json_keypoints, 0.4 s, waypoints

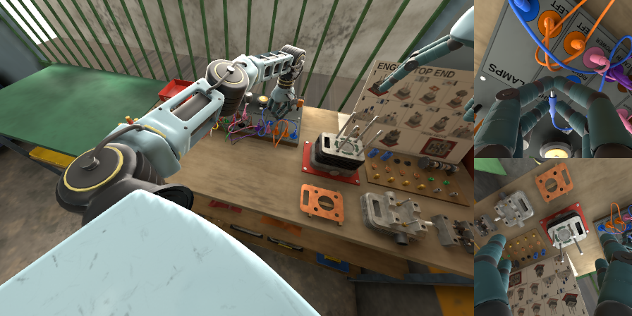R 548 -24 1171, 0 0 -100, 0 100 0, 112, tips 19 -66 131, 19 66 131, -19 66 131, -19 -66 131. L 644 304 887, 0 -1 -100, -86 52 0, 0, tips 19 7 130, 19 -6 130, -19 -11 131, -19 11 131. Base. Head 43 54. Camera 109 51 1343, 43 40 -81, 68 -74 0
{"right": {"points": [548.2, -24.3, 1290.5, 548.0, -90.3, 1170.6, 548.0, 41.4, 1170.4], "thumb": [18.6, -65.9, 131.2], "index": [18.6, 65.7, 131.2], "middle": [-18.6, 65.7, 131.2], "ring": [-18.6, -65.7, 131.2]}, "left": {"points": [644.2, 305.0, 1007.3, 635.3, 309.0, 887.3, 652.4, 298.7, 887.3], "thumb": [18.9, 7.4, 130.3], "index": [18.6, -6.0, 130.4], "middle": [-18.6, -11.2, 131.2], "ring": [-18.6, 10.7, 131.0]}, "base": [0.0, 0.0, 0.000], "head": [0.744, 0.938]}

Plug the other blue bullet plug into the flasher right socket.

{"right": {"points": [548.2, -24.3, 1290.4, 548.0, -90.4, 1170.6, 548.0, 41.3, 1170.2]}, "left": {"points": [643.2, 307.3, 1054.2, 634.5, 311.9, 934.1, 650.5, 299.9, 934.2], "thumb": [18.9, 5.7, 129.6], "index": [18.6, -3.0, 129.3], "middle": [-18.6, -5.0, 129.1], "ring": [-18.6, 5.6, 128.9]}, "base": [0.0, -0.1, 0.000]}
